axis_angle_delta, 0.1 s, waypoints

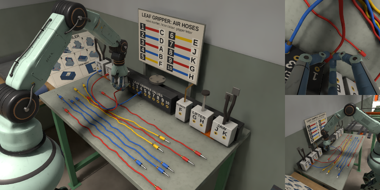R 533 111 62, -2 0 -100, -17 99 0, 7, tips 0 -16 145, 7 5 143, -7 5 143. Base. Camera -171 -789 752, 59 60 -54, 71 -70 0

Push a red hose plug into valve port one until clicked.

position: 0.4 -0.1 -0.3; rotation: 0.32 -0.89 -0.32 0.6; gripper: 0.0; thumb: 0.0 2.2 -1.3; index: -0.7 -1.7 -0.9; middle: 0.3 -1.4 -0.5
base: 0.0 0.0 0.0
